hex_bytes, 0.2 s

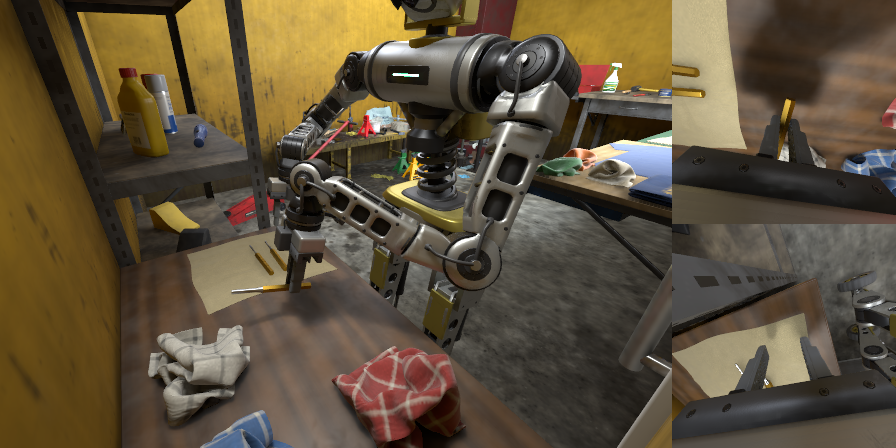R -151 411 810, -17 98 -11, 91 20 38, 45. L -90 382 491, -21 97 -13, 41 -3 -91, 13. Base. Camera 1269, -1 46 89, 100 2 0

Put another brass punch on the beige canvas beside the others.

80080080080080080097D84672A7EC8038199B9FF5800800800
